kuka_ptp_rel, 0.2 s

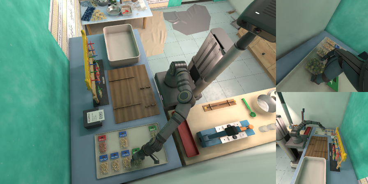R joints -83 74 -56 59 36 34 55, 463 501 19, 4 25 -97, 100 -4 3, 37, tips 13 5 104, 12 73 106, 5 37 62. Torso joints 462. Base. Camera 489 485 1001, -13 -42 -90, -97 23 3

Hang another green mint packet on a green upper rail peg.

PTP_REL {A1 0.01, A2 0.16, A3 0.06, A4 -0.08, A5 -0.03, A6 -0.07, A7 0.13}
GRIP(37.1)
